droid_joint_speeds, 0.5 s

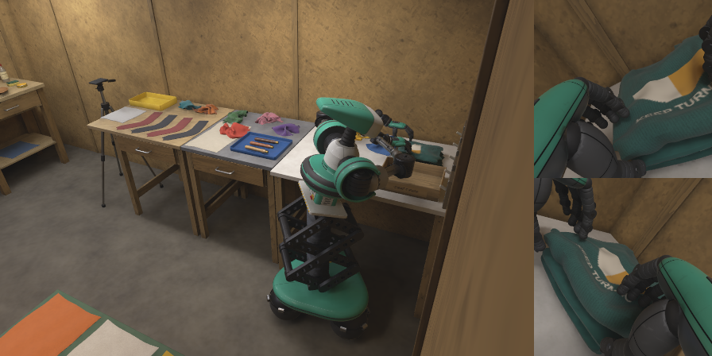R joints 100 -22 -92 73 23 -85 95, 513 293 72, 40 12 -91, 91 8 41, 55, tips 15 12 124, 21 80 126, 4 82 126, -13 81 123, -28 84 110. L joints 29 85 -16 91 132 -39 -47, 589 416 75, 31 -31 -90, -82 40 -42, 54, tips 15 -11 125, 21 -80 127, 4 -81 126, -14 -82 123, -29 -82 111. Torso joints 141. Base. Camera -429 -1569 1164, 8 84 -53, 99 -13 -5

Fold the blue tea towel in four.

[0.01, 0.00, 0.02, 0.02, 0.01, 0.00, -0.02, 0.35, 0.000, 0.004, 0.001, 0.000, 0.006, 0.000, 0.000, 0.000, 0.000, 0.000, 0.008, 0.000, 0.001, 0.006, -0.002, -0.10, 0.10, 0.03, 0.01, 0.17, 0.02, -0.10, 0.34, 0.000, -0.005, 0.000, 0.000, 0.000, 0.000, 0.000, -0.005, -0.001, 0.000, -0.009, -0.001, 0.000, -0.004, -0.001, 0.000, 0.000, 0.000, 0.000]
